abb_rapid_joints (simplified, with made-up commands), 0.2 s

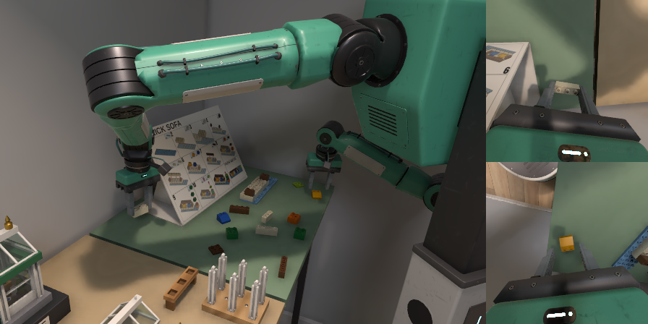R joints 7 0 -37 103 -6 -103 56, 457 -30 54, 19 -8 -98, 35 94 -1, 50. L joints 13 82 -46 96 76 -58 44, 410 590 77, 0 0 -100, -48 87 0, 47. Torso joints 791. Base. Camera -521 694 608, 85 -37 -38, -37 -93 7
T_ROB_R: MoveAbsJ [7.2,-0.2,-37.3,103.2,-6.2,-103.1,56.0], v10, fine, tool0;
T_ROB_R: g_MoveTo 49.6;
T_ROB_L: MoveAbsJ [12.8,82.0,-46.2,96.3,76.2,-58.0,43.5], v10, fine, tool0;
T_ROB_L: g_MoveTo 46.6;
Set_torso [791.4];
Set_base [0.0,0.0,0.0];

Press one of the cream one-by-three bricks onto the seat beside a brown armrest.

T_ROB_R: MoveAbsJ [7.3,-0.3,-37.3,103.1,-6.2,-103.2,56.0], v10, fine, tool0;
T_ROB_L: MoveAbsJ [10.6,83.6,-47.1,106.8,71.1,-57.9,56.8], v400, fine, tool0;
T_ROB_L: g_MoveTo 36.6;
Set_base [0.0,-0.1,0.0];
